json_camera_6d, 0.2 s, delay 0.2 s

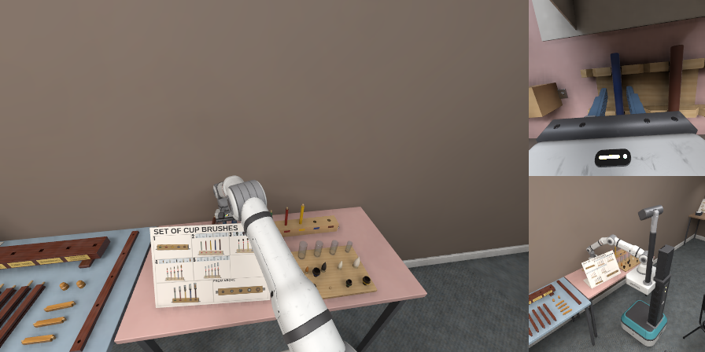R -159 269 985, 13 92 37, -99 14 1, 34. Base. Camera 819, 0 -83 -56
{"arm": {"position": [-0.159, 0.269, 0.985], "rotation": [0.039, 0.364, -0.931, -0.991, 0.136, 0.012], "gripper": 0.034}, "base": [0.000, 0.000, 0.000]}

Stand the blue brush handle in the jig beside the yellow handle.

{"arm": {"position": [-0.158, 0.282, 0.993], "rotation": [0.040, 0.366, -0.930, -0.991, 0.135, 0.011], "gripper": 0.034}, "base": [0.000, 0.000, 0.000]}
